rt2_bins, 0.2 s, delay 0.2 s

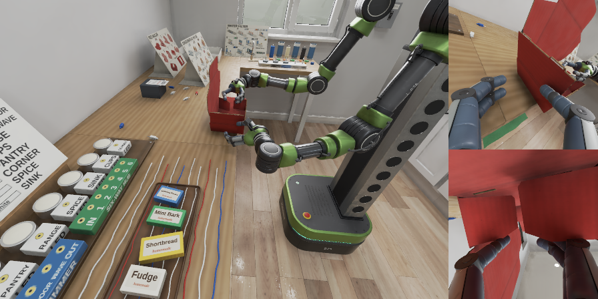R 663 -88 75, 21 96 -20, -97 22 5, 42, tips 0 -30 145, 12 29 147, -12 29 147. L 636 202 73, 69 -67 -27, -57 -74 36, 55, tips 0 36 146, 12 -36 147, -12 -35 146. Base. Camera 637 887 506, 4 -79 -62, -100 -8 4

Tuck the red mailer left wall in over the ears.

0 128 128 128 128 128 128 168 128 128 128 128 128 128 128 128 128 125 120 128 109 158 138 143 128 128 128 128 128 128 128 128 128 128 128 128
